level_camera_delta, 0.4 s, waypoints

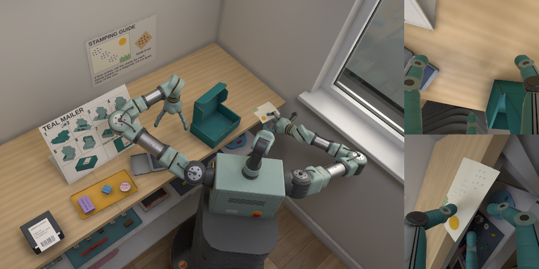R 539 1522 1280, -47 50 73, 27 87 -42, 56, tips 0 -35 147, 32 18 147, -32 18 147. L 7 1385 1126, 1 100 0, 6 0 100, 142, tips 0 82 147, 71 -41 147, -71 -41 147. Base. Camera 2360, 9 79 60, 99 -11 0

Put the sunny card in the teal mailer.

R498493503500500500484t500509500i493496500m507496500 L500500500500500500500t500499500i499500500m500501500 B500500500
